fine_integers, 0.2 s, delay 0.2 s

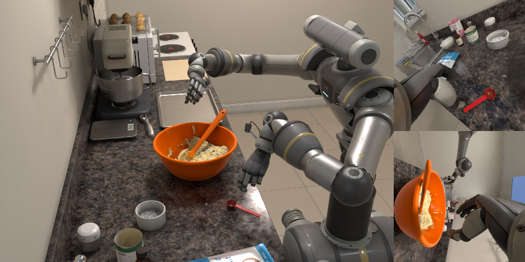R 617 -175 1123, 56 52 -64, -40 85 35, 38, tips 12 14 104, 18 65 105, 3 65 106, -10 65 102, -23 67 92. L 500 228 1017, 14 -11 -98, -60 -80 0, 33, tips 12 -17 104, 20 -62 105, 5 -62 105, -8 -33 56, -18 -33 50. Camera 766 1288 1769, -10 -88 -46, -99 13 -3
61712,-17478,112276,-3355,23262,6295,3817,1233,1385,10429,1763,6458,10550,342,6465,10556,-1040,6520,10229,-2310,6662,9161,49966,22848,101715,29122,-9772,2654,3267,1242,-1675,10430,1960,-6215,10512,540,-6189,10505,-827,-3337,5552,-1826,-3300,4971

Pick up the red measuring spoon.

62153,-17623,108560,-506,24916,7816,3794,1246,1369,10428,1761,6464,10547,342,6541,10509,-1043,6501,10226,-2306,6642,9155,49552,22721,98170,29403,-10118,1572,3287,1266,-1611,10392,1958,-6222,10509,536,-6181,10484,-830,-3329,5551,-1793,-3305,5050
